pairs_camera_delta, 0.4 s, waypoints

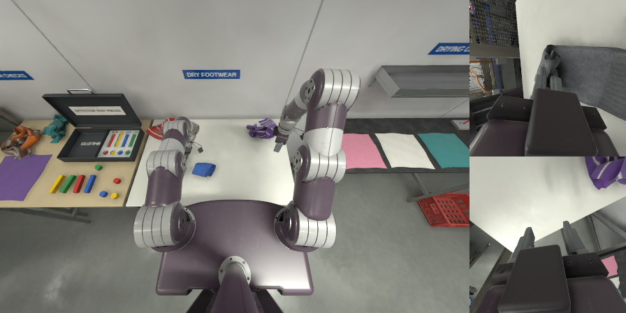R 227 -62 816, 0 49 87, 35 -82 46, 60. L -323 46 889, -42 89 18, 19 -11 98, 11. Base. Head 0 60. Camera 1690, 0 -50 -87

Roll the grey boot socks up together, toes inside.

R: position x=+0 y=+0 z=+0 rotation rx=-0.1 ry=+0.0 rz=+0.0 | L: position x=+0 y=+0 z=+9 rotation rx=-4.5 ry=-2.1 rz=-1.0 grip=-5 | base forward=+0 left=+0 turn_left=+0.0
